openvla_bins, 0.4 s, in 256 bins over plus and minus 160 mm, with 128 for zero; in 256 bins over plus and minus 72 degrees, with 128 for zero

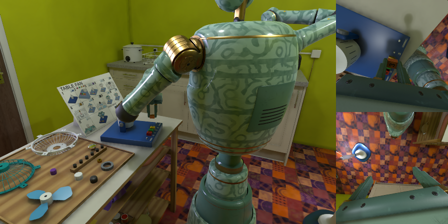R 528 -298 1170, -1 92 39, -99 -6 11, 110. L -86 16 1151, 0 92 39, 100 2 -6, 26. Base. Camera 573, 0 -92 -38

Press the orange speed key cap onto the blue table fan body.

128 128 128 128 128 128 255 132 139 141 128 140 133 0 128 128 128
